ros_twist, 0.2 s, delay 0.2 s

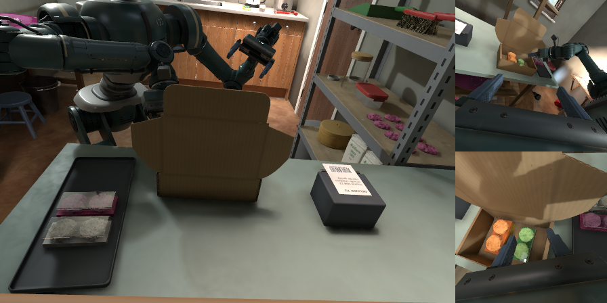R 508 -176 114, 65 -24 -72, -34 -94 1, 61. L 400 187 211, 29 -91 -29, -86 -38 33, 110. Base. Camera 938 -528 463, -52 65 -55, 73 67 11

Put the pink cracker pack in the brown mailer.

right_twist: {linear: {x: -0.084, y: -0.128, z: 0.011}, angular: {x: 0.03, y: 0.03, z: 0.70}}
right_gripper: {position: 0.061}
left_twist: {linear: {x: 0.000, y: 0.000, z: 0.000}, angular: {x: 0.00, y: 0.00, z: 0.00}}
left_gripper: {position: 0.110}
cmd_vel: {linear: {x: 0.000, y: 0.000}, angular: {z: 0.00}}
